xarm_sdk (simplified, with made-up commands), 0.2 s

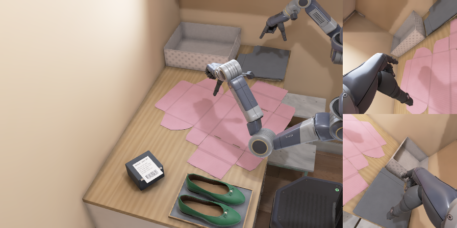R 394 -446 1027, 0 0 -100, 100 0 0, 72, tips 15 -12 123, 16 105 124, 6 44 74, -10 40 66, -21 39 59. L 591 -25 1033, 35 -9 -93, -32 93 -21, 72, tips 15 12 123, 15 -105 124, 6 -44 74, -10 -40 66, -22 -39 60. Base. Camera 288 1150 2009, 30 -66 -69, -94 -33 -9
right.set_servo_cartesian([393.8, -445.8, 1027.2, -179.9, -0.1, 90.0])
right.set_gripper_position(637)
right.move_thumb(15.1, -12.3, 123.0)
right.move_index(15.6, 105.5, 123.8)
right.move_middle(5.8, 43.7, 74.3)
right.move_ring(-9.6, 40.4, 66.2)
right.move_little(-21.2, 39.4, 59.4)
left.set_servo_cartesian([590.8, -25.4, 1033.4, -167.5, 17.3, -157.4])
left.set_gripper_position(637)
left.move_thumb(15.1, 12.3, 123.0)
left.move_index(15.1, -105.5, 123.7)
left.move_middle(6.4, -43.8, 74.2)
left.move_ring(-9.7, -40.1, 66.4)
left.move_little(-21.6, -38.7, 59.7)
base.move(0.0, 0.0, 0.0)

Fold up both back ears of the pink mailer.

right.set_servo_cartesian([393.6, -445.7, 1026.8, -179.8, -0.1, 90.0])
right.set_gripper_position(633)
right.move_thumb(14.9, -12.0, 123.1)
right.move_index(15.5, 105.6, 124.0)
right.move_middle(5.8, 43.4, 74.7)
right.move_ring(-9.7, 40.4, 66.3)
right.move_little(-21.0, 39.4, 59.4)
left.set_servo_cartesian([592.8, 10.9, 1005.9, -170.1, 14.0, -161.7])
left.set_gripper_position(635)
left.move_thumb(15.1, 12.0, 123.1)
left.move_index(15.5, -105.7, 124.2)
left.move_middle(6.1, -43.7, 74.8)
left.move_ring(-9.8, -40.1, 66.8)
left.move_little(-20.9, -38.9, 60.0)
